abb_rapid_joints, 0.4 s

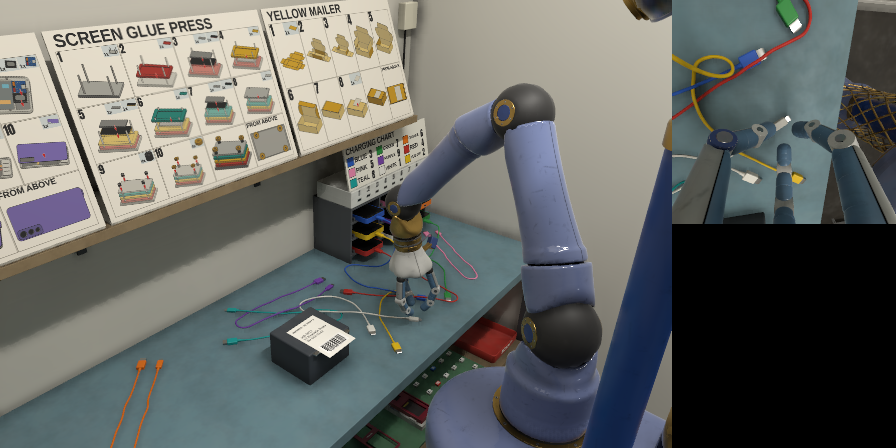R joints 40 28 25 116 -25 47 -148, 412 -152 44, -13 -8 -99, -86 50 8, 22, tips 0 -19 146, 16 9 147, -16 10 147. Torso joints 460. Base. Camera -130 734 759, 59 -67 -45, -75 -66 0
MoveAbsJ [40.0,28.4,25.2,116.2,-25.2,46.8,-148.4], vmax, fine, tool0;
g_MoveTo 22.1;
Set_thumb [0.0,-19.2,146.4];
Set_index [16.5,9.4,146.6];
Set_middle [-16.3,9.6,146.8];
Set_torso [460.1];
Set_base [0.0,0.0,0.0];

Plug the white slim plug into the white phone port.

MoveAbsJ [49.9,24.1,30.0,121.8,-17.9,37.3,-158.2], vmax, fine, tool0;
g_MoveTo 19.8;
Set_thumb [0.0,-17.9,146.0];
Set_index [15.6,9.5,146.6];
Set_middle [-15.7,8.7,146.9];
Set_base [0.0,0.2,0.0];
